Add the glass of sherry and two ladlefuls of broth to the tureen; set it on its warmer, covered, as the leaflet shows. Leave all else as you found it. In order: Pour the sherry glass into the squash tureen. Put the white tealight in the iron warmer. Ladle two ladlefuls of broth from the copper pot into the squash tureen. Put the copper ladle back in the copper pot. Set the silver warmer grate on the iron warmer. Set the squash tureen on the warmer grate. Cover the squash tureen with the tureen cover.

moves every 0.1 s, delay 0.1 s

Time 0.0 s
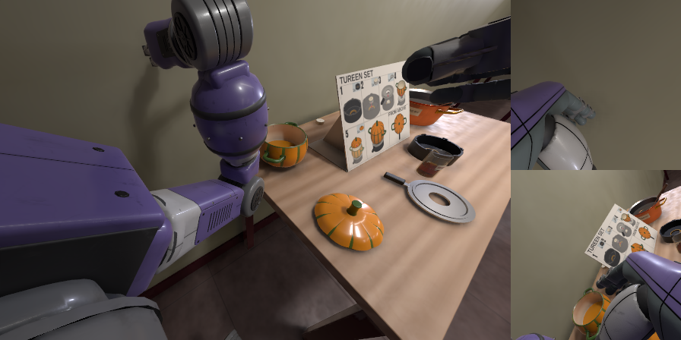C543 R529508284433542562571512569096t515488623i521606624m504606625r487607622e600530217 L460514362502522598600494499096t515512623i521394624m504394625r487393622e488578315 E545543

hold
R500498500 L500498500e508497496
R499492499e500491498 L499492499e521490488
R499484499e499483496 L499484499e528481483
R500477499e498477496 L500477499e529473482
R500473500e498474497 L500473500e527467485
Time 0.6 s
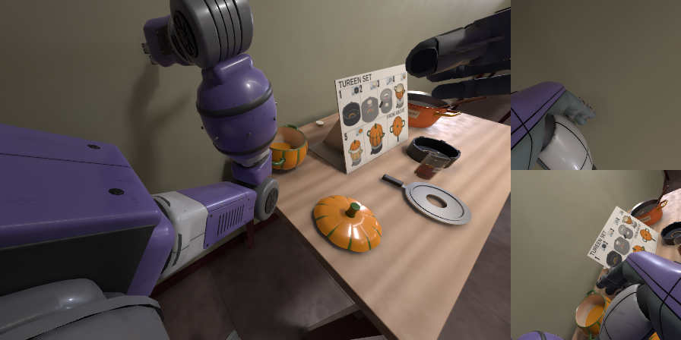C543 R529507284433542562571512569096t515488623i521606624m504606625r487607622e600530217 L460513362502522598600494499096t515512623i521394624m504394625r487393622e497577311 E545543

R500476500e498477497 L500476500e519471487
R500479500501500499500e498480496 L500479500501500499500e513475487
R500480500e499481495 L500480500e511476488
R500479500e498479496 L500479500e511474488
R500478500e498479496 L500478500e511473487
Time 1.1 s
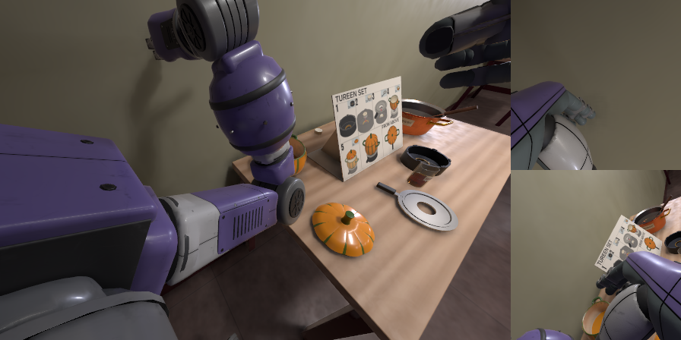C543 R531505286434542562571511569096t515488623i521606624m504606625r487607622e601529217 L462511364502521598600493499096t515512623i521394624m504394625r487393622e509572306 E545543

R500479500e498479495 L500479500e511473486
R501482500e498481494 L501482500e511475484
R501487501499500501500e499486493 L501487501499500501500e509480481
R501494501e499493495 L501494501e507487483
R501500501 L501501501e505496490
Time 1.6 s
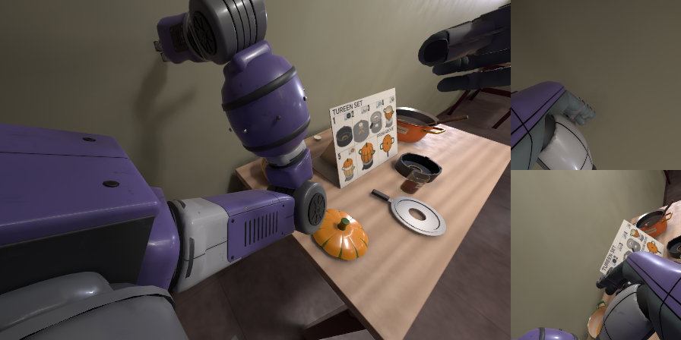C543 R533507288433542562571512569096t515488623i521606624m504606625r487607622e602530217 L465513366502522598600494499096t515512623i521394624m504394625r487393622e517570300 E545543

hold
hold
hold
E499500
E486500
E459500
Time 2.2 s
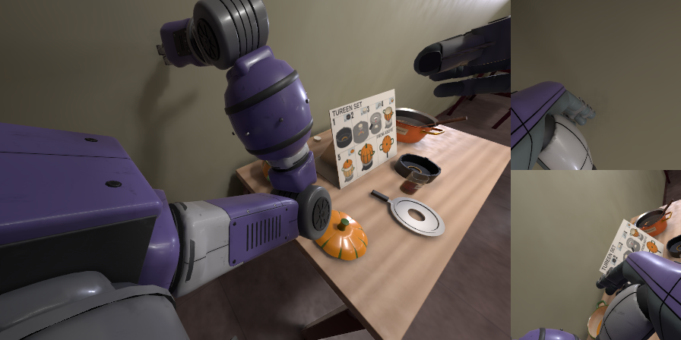C543 R533508289433542561571512569096t515488623i521606624m504606625r487607622e602530216 L465514367502522598600494499096t515512623i521394624m504394625r487393622e518569298 E545543

E425499
E397499
E384499
E389499
E411499
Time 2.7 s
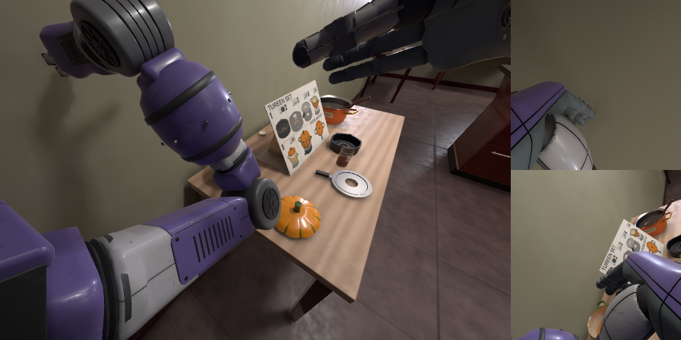C543 R504508298413542526534512593096t515488623i521606624m504606625r487607622e598530263 L408514338459522589590494543096t515512623i521394624m504394625r487393622e486569300 E519543

E446500
hold
hold
hold
hold
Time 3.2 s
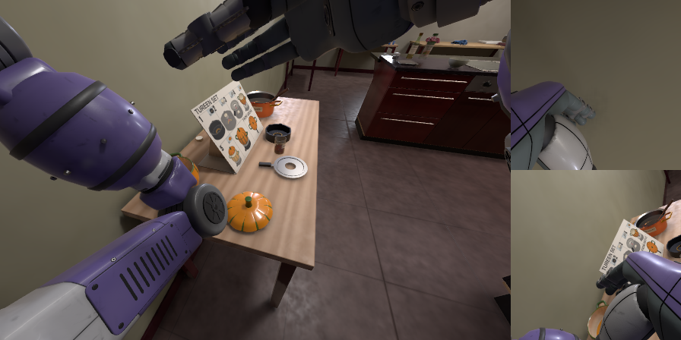C543 R487508298409542504510512599096t515488623i521606624m504606625r487607622e586530287 L384514313439522576577494564096t515512623i521394624m504394625r487393622e469569295 E505543

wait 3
R499500499499500501500
R497501498497500502500e499498500
R494501497494499503500e501497500
R492501495491498506500e502496498
R489501493487498508500e502496499
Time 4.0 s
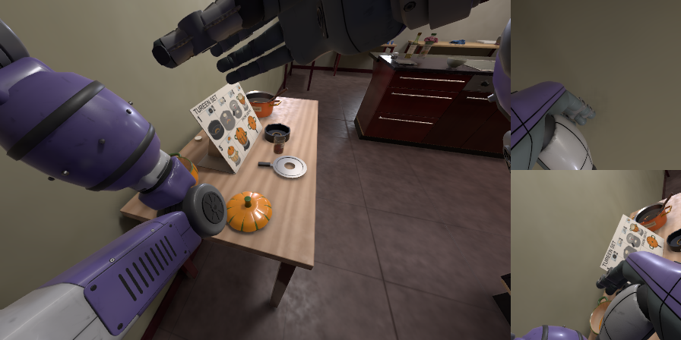C543 R486508297408539501509517598096t515488623i521606624m504606625r487607622e586530287 L384514313439522576577494564096t515512623i521394624m504394625r487393622e469569295 E505543

R487502492483498509500e501494499
R485502491480498511500e501495499
R484501490476499512500e501493499
R485501490472500513500e502492498
R484500490467501514500e502491498
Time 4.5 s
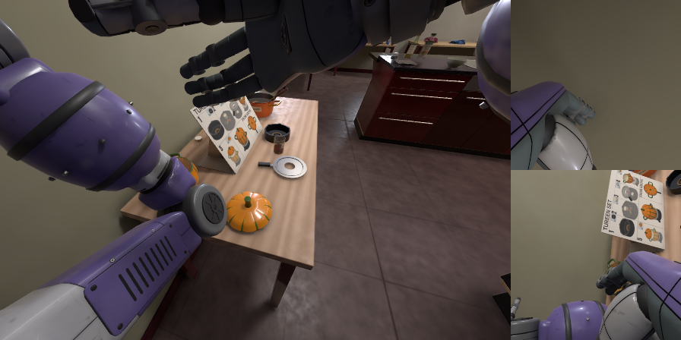C543 R478508292403520488500550587096t515488623i521606624m504606625r487607622e587527286 L384514313439522576577494564096t515512623i521394624m504394625r487393622e469569295 E505543

R484500491463502514500e503491498
R485499493460503514500e501491498
R486498496455505515500e502491497
R487497499451507515500e504489496
R489496503448508514500e503488496
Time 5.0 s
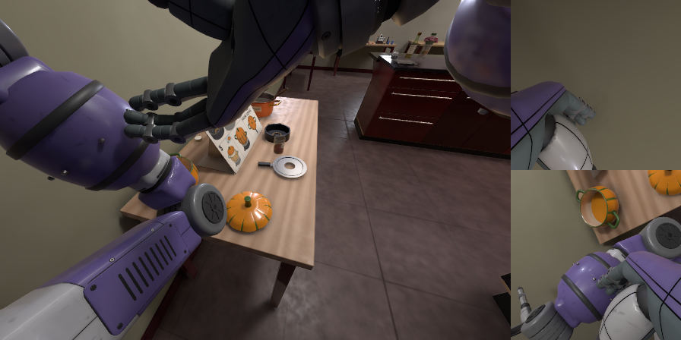C543 R470506288402484493482593533096t515488623i521606624m504606625r487607622e588522285 L384514313439522576577494564096t515512623i521394624m504394625r487393622e469569295 E505543

R491495507445510514500e503490497
R492494512443511514500e503489496 Le500499500
R494495519440512515500e503489495
R497496527439513517500e504494496
R500498535439513519500e501498498
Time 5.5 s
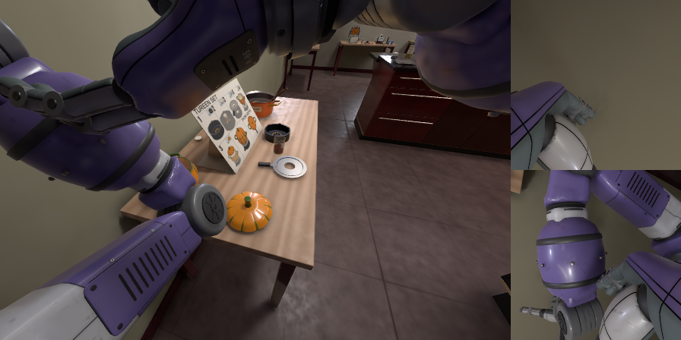C543 R465503297414475544451560437096t515488623i521606624m504606625r487607622e589515282 L384514313439522576577494564096t515512623i521394624m504394625r487393622e469569295 E505543

R504500543438514522500e502499498
R508504550437515524500
R513506552441515526500e502503499
R519508556443515529500e503502499 Le500499500
R525511557448516531500e502500498
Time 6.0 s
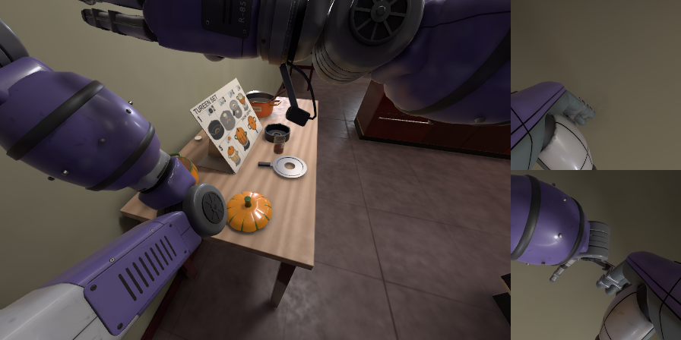C543 R469506321432511573430461440096t515488623i521606624m504606625r487607622e590515282 L384514313439522576577494564096t515512623i521394624m504394625r487393622e469569295 E505543

R530513556453516532500e502499498
R536515555458517533500e502499498
R540517551463518533500e503501498
R545519549467519534500e503501498
R548519543473519532500e502499498
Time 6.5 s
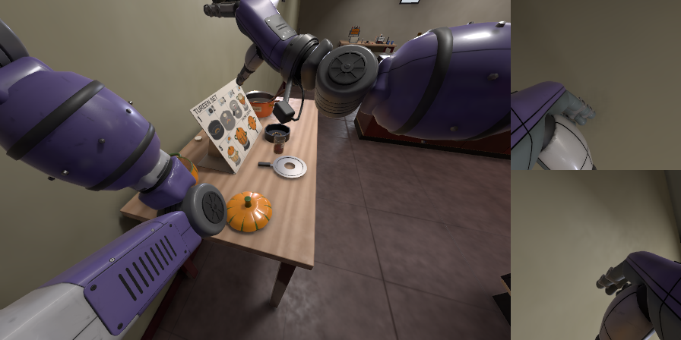C543 R487514351439536570470407521096t515488623i521606624m504606625r487607622e592516281 L384514313439522576577494564096t515512623i521394624m504394625r487393622e469569295 E505543

R550519539478519531500e503501498
R548518532483518528500e501500499
R547518527487518526500e501500499
R544515520491517523500e501500499
R539514515493515519500e501499499
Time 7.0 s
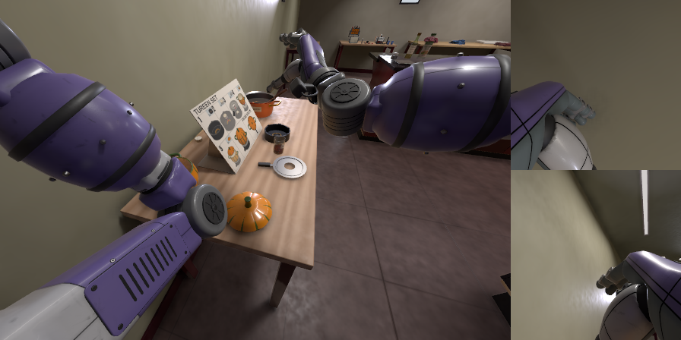C543 R516526373445530578539427556096t515488623i521606624m504606625r487607622e593517280 L384514313439522576577494564096t515512623i521394624m504394625r487393622e469569295 E505543

R533510511496512516500e501499499
R527509508497510512500e500500500
R521509506498508509500e500500500
R514504503499505506500e499498500
R506502501500503503500
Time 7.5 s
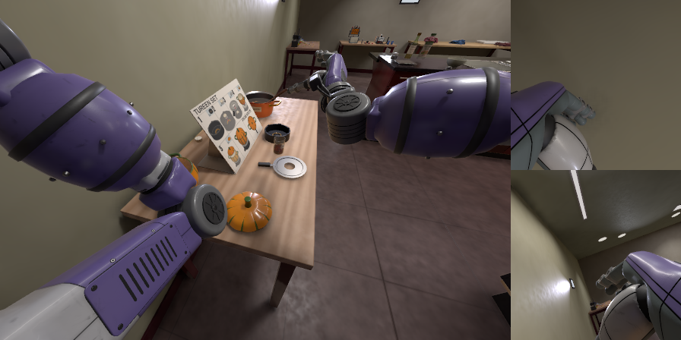C543 R532531378455523586566444550096t515488623i521606624m504606625r487607622e593517280 L384515313439522576577494564096t515512623i521394624m504394625r487393622e469570295 E505543

hold
R499499500500500500500
hold
hold
Re501506501
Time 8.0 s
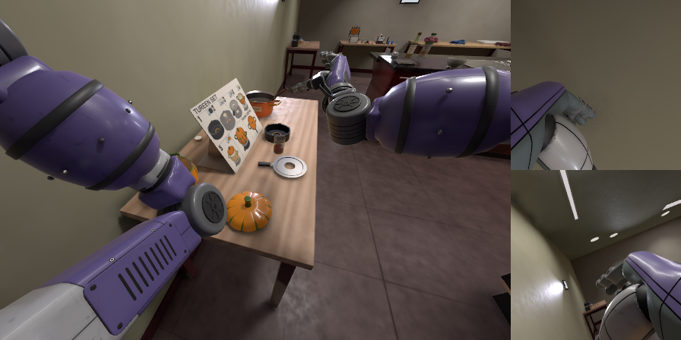C543 R533531378456522587568445549096t515488623i521606624m504606625r487607622e593516280 L384514313439522576577494564096t515512623i521394624m504394625r487393622e469569295 E505543

Re506520499 Le500501499
Re507531500
Re508535498
Re504537499
Re503535498
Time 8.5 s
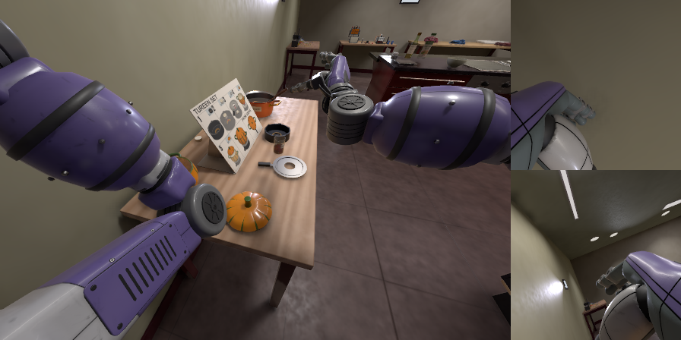C543 R533531378456523587568445549096t515488623i521606624m504606625r487607622e596528280 L384514313439522576577494564096t515512623i521394624m504394625r487393622e469569295 E505543

Re500535498
Re497536498
Re494535498
Re492536498
Re489536498
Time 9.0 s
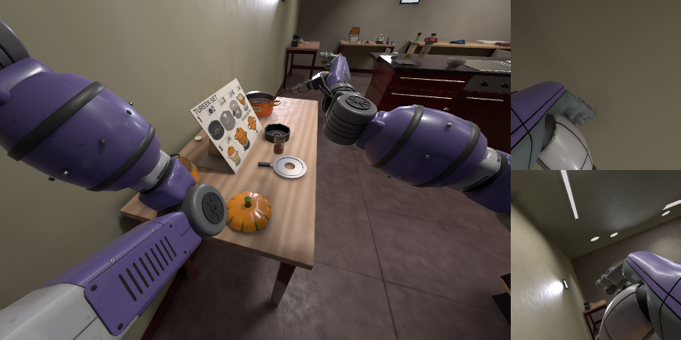C543 R533531378456523587568445549096t515488623i521606624m504606625r487607622e594551278 L384514313439522576577494564096t515512623i521394624m504394625r487393622e469569295 E505543

Re486536498
R500499500e483535498
Re480534498
Re476534497
Re472533497
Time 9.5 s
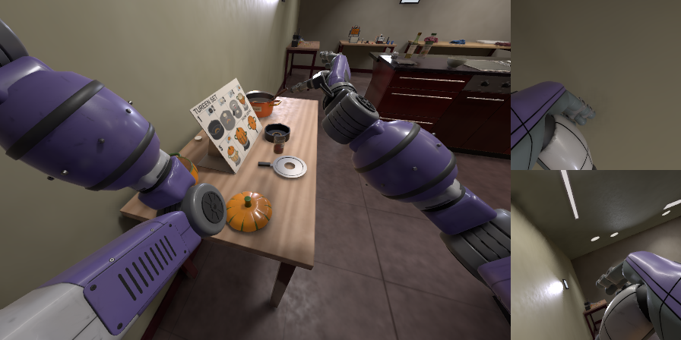C543 R533531378456523587568445549096t515488623i521606624m504606625r487607622e585570277 L384514313439522576577494564096t515512623i521394624m504394625r487393622e469569295 E505543

Re469531497
Re467528497
Re463526497
R500500500e470519498
Re485509499
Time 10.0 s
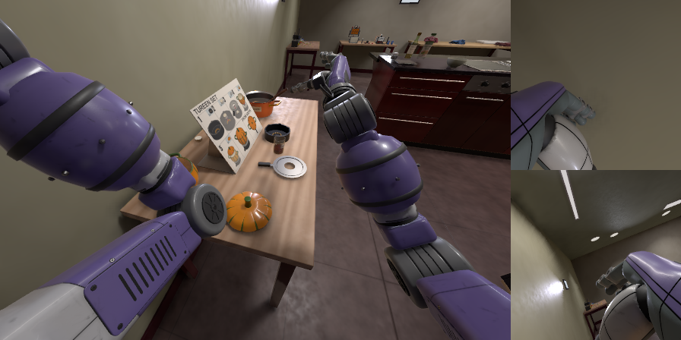C543 R533531378455523587568445549096t515488623i521606624m504606625r487607622e570582276 L384514313439522576577494564096t515512623i521394624m504394625r487393622e469569295 E505543

hold
hold
hold
R500505500499502500500t500501501i500499501m500498500r500498500 L503498503499502501500
R500511499498504500500t500507501i500493501m500493500r500493500 L507495508498504501500e494500501
R500520498497506501500t500509501i500488501m500488500r500488500e492509494 L512491514496508501500e485501504
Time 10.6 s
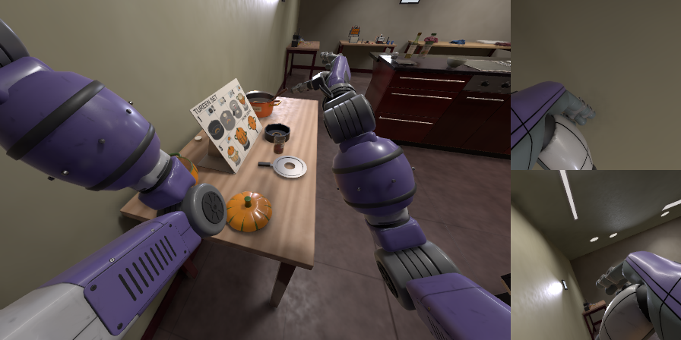C543 R534532378457523587568445548096t515488623i521605624m504606625r487606622e566585275 L385514314439522576577495563096t515512623i521394624m504394625r487393622e469569295 E505543

R500530498495509502500t500508501i500493501m500489500r500489500e494510493 L517487520493512502500e479499506
R499541498492512503500t500506500i500495500m500495500r500495500e494509493 L522483527491516503500e474494509
R499548498490514504500t500504501i500498500m500501500r500498500e497506495 L525480531491519504500e470489510
R500552499489513506500t500513501i500493500m500498500e496505496 L526479532490519504500e471483511
R501554500487510508500t500502500i500501500m500499500e495506495 L527477532489519504500e484476512
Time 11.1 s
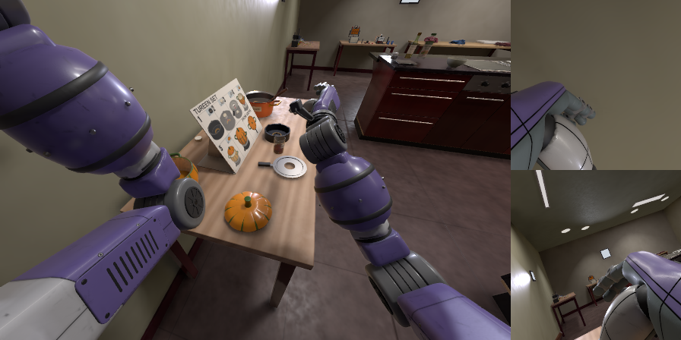C543 R534551377472532591579454541079t515500625i521593626m504594625r488594622e563589272 L396506326458530586590505543096t515512623i521394624m504394625r487393622e457567299 E505543

R501554501487504511500t500508500i500497500m500497500e497507492 L528476533490520504500e499470512
R503555501487499512500t500495499i500502500m500499500e501509489 L529475534490521504500
R506554501487493512500e509509486 L529474534490521504500
R506551501488489512500e516506485 L528473534490520503500
R507544501491489510500e518503487 L528472534490520503500e499462507
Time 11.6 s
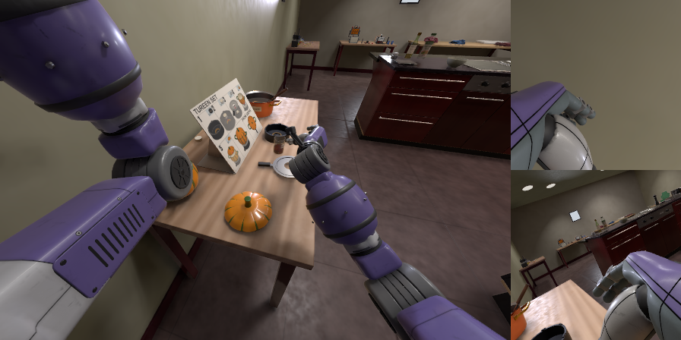C543 R535584377465549580586484548074t515503624i521592626m504592625r488593622e565594265 L413493346490547587598518502096t515512623i521394624m504394625r487393622e456547305 E505543

R506535501494491507500e516501491 L528472534491519504500e493463505
R504524501496493505500e512500494 L526472534491519504500e497460503
R503514500497495503500 L526472533491519503500e502457500
R502507499 L525474530492518503500
L522477526493515503500
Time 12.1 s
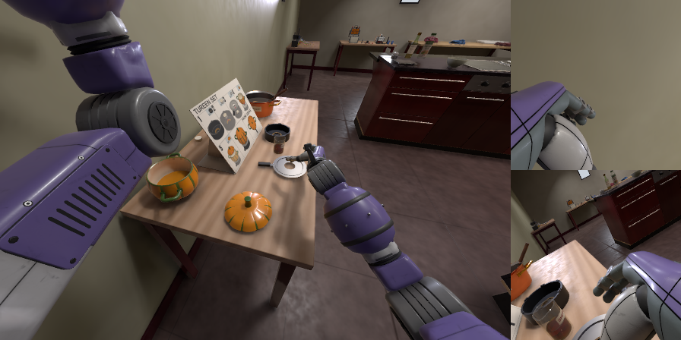C543 R537598377450551570580498560075t515502624i521592626m504592625r488593622e571594262 L429479364515564576591521464096t515512623i521394624m504394625r487393622e455525306 E505543

L515483519496511502500
L509490512498507501500
L505495506
L502498502
hold
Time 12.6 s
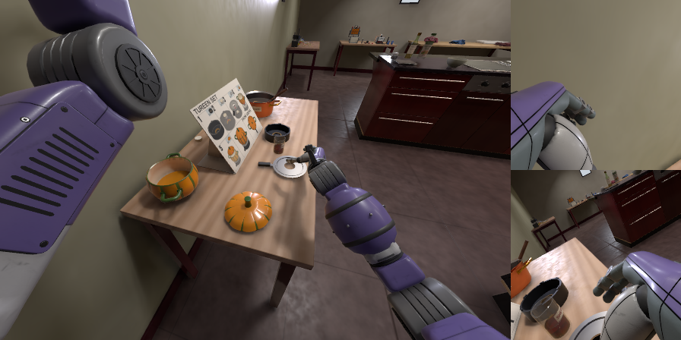C543 R537599377450551570580498560075t515502624i521592626m504592625r488593622e571594262 L435473371524569568584521450096t515512623i521394624m504394625r487393622e455516305 E505543

hold
hold
B502503498
B506509494
B511515489
B515521485
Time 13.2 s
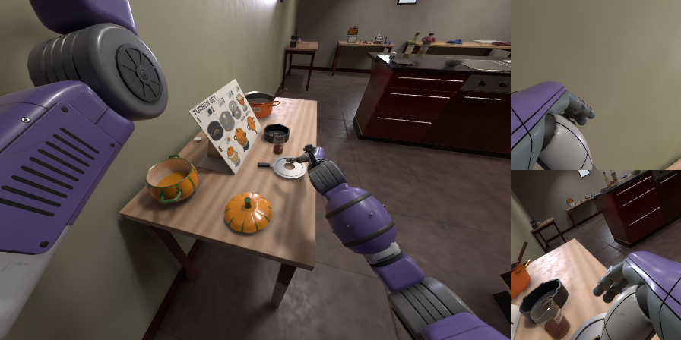C542 R537598377449551570580498560075t515502624i521592626m504592625r488593622e571594262 L435472371524569569584521450096t515512623i521394624m504394625r487393622e455516304 E505543

B518526482
B520530480
B522532478
B524534476
B525535476
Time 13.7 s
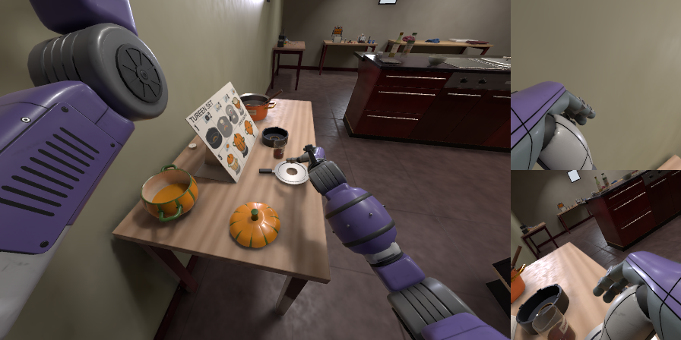C542 R537598377450551570580497560075t515502624i521592626m504592625r488593622e572594261 L435472371524569569584521450096t515512623i521394624m504394625r487393622e456516303 E505543

B524533477
B522531478
B519528480
B517524483
B513519487
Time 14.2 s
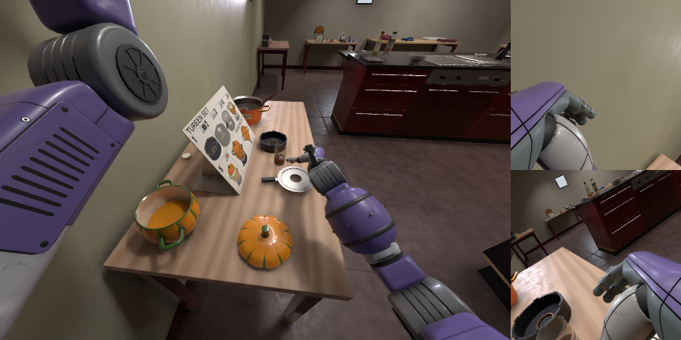C543 R537598377450551570580497560075t515502624i521592626m504592625r488593622e571594261 L435473371524569569584521450096t515512623i521394624m504394625r487393622e455516305 E505543

B510514490
B505508494
hold
R501499499
hold
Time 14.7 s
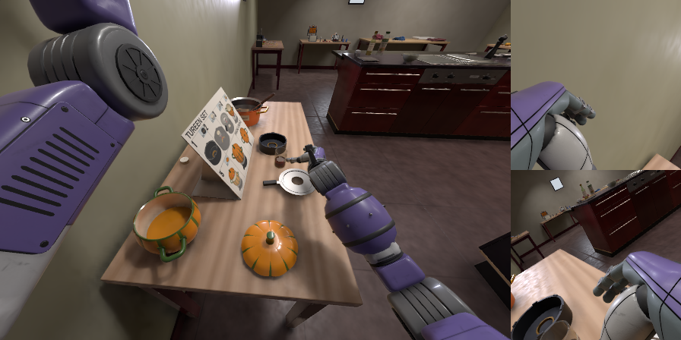C543 R537598377450551570580498560075t515502624i521592626m504592625r488593622e571594262 L435473371524569569584521450096t515512623i521394624m504394625r487393622e455516305 E505543

hold
hold
hold
hold
R498502502t500502500m500498500r500498500
R496504505t500503500m500499500
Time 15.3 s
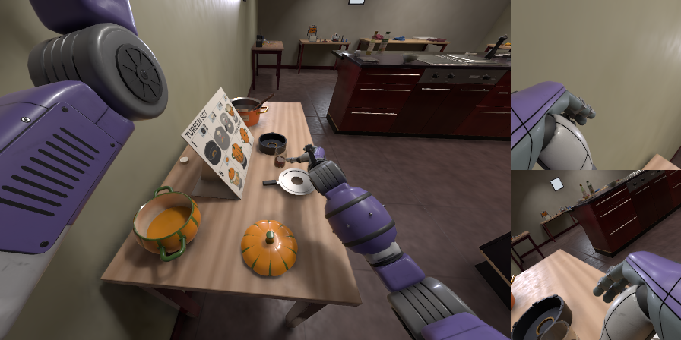C543 R537598377450551570580498560075t515502624i521592626m504592625r488593622e571594262 L435472371524569569584521450096t515512623i521394624m504394625r487393622e455516305 E505543

R493507510t500508500i500497500m500498500
R490511514t500501500i500501500m500499500
R487514518t500498500i500499500
R486516521
R484517522
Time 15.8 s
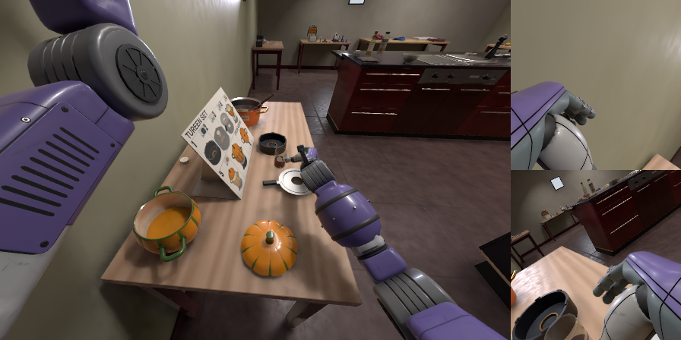C543 R533603383449551570580498560071t515505624i521592626m504590625r488591622e564594266 L435472371524569569584521450096t515512623i521394624m504394625r487393622e455516305 E505543

R484516521500501500500
R486514519
R489512516t500503500i500499500m500497500r500497500
R493509511t500505500i500497500m500495500r500495500
R495505506t500505500i500497500m500495500r500495500
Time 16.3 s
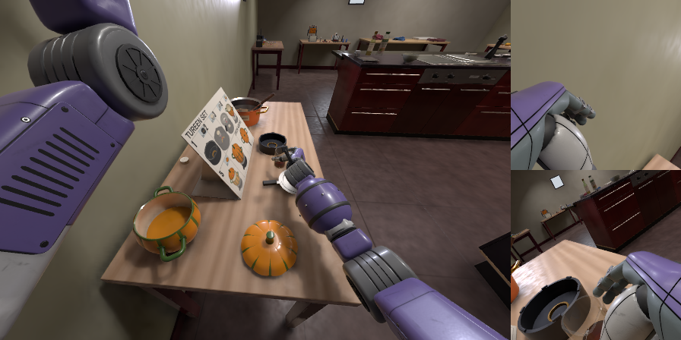C543 R525611394450551570580498559071t515504624i521590626m504589625r488590622e552589274 L435473371524569569584521450096t515512623i521394624m504394625r487393622e455516305 E505543

R498502503t500505500i500497500m500495500r500495500
Rt500504500i500496500m500495500r500495500
Rt500504500m500495500r500495500
Rt500504500i500496500m500495500r500495500
Rt500504500i500496500m500495500r500495500
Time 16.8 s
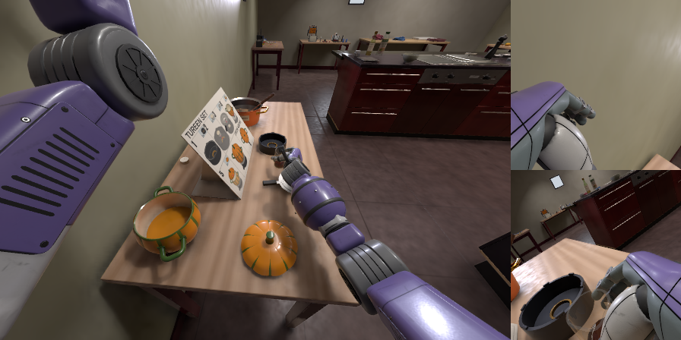C543 R524613396450551570580498559056t515512624i521585626m504581625r488582622e550588276 L435472371524569569584521450096t515512623i521394624m504394625r487393622e455516305 E505543

Rt500504500i500496500m500495500r500495500
Rt500504500i500496500m500498500r500495500
Rt500499500i500495500m500500499r500495500
Ri500495500m500501500r500498500
Ri500494500r500501500
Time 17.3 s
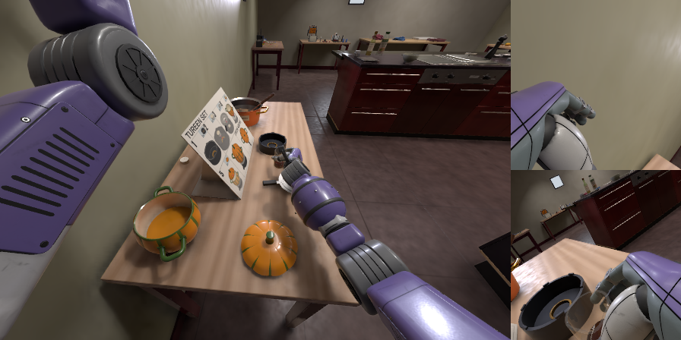C543 R524613396450551570580498559049t515513625i521578626m504577625r488575622e550588276 L435472371524569569584521450096t515512623i521394624m504394625r487393622e455516305 E505543

Ri500494500r500501500
Ri500494500
Rt500508499i500496499m500497499r500499500
R500496500t501520497i500491497m500494498r500497499
R500492499t502530494i500486496m500492498r500496499
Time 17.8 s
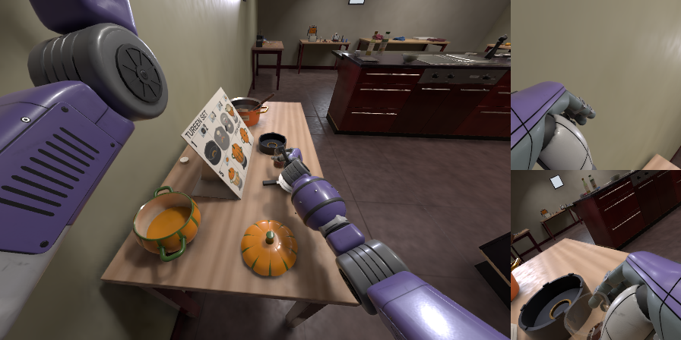C543 R524613396450551570581498559048t515512624i521573626m504577625r488575622e550588276 L435472371524569569584521450096t515512623i521394624m504394625r487393622e455516305 E505543

R500485497t502529494i500484496r500496499e509499500
R499480494500499500500t502529493i499483496m500491498
R495475488500498499500i499482496r500496499
R491475481501497499500
R486478473501495498500
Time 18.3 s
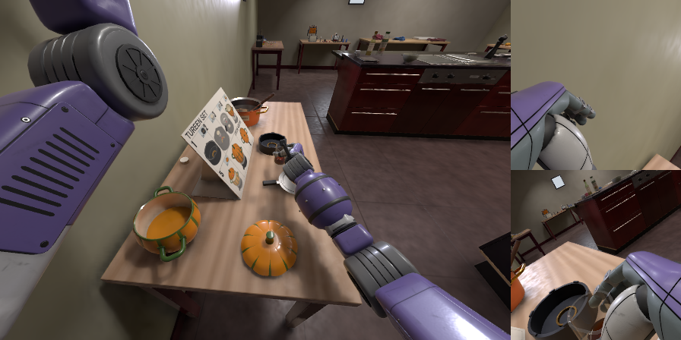C543 R522603391449552569579497561043t515516624i521572625m504575625r487574621e555590273 L435473371524569569584521450096t515512623i521394624m504394625r487393622e455516305 E505543

R482482466501493497500e518510485
R477485460501492497500e519510483
R475488458501492497500e513510482
R472488458501491496500e508510484
R471487459501491496500e506508487
